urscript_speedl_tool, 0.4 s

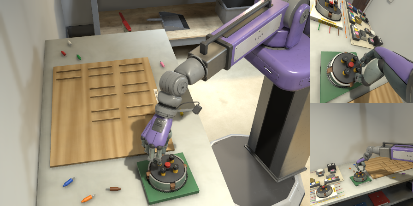R 18 892 751, 0 100 2, -46 1 -89, 28, tips 14 26 122, 23 69 123, 6 69 123, -8 31 78, -18 32 70. Base. Camera 1847, 0 67 74, 100 0 0

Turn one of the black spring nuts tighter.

speedl(in_tool([-0.009, 0.004, 0.000, -0.03, 0.01, -0.66]), a=5)
rq_move(177)
set_thumb([0.004, 0.000, 0.000])
set_index([0.000, 0.000, 0.000])
set_middle([0.000, 0.000, 0.000])
set_ring([0.000, 0.000, 0.000])
set_little([0.000, 0.000, 0.000])
set_base([0.000, 0.000, 0.000])
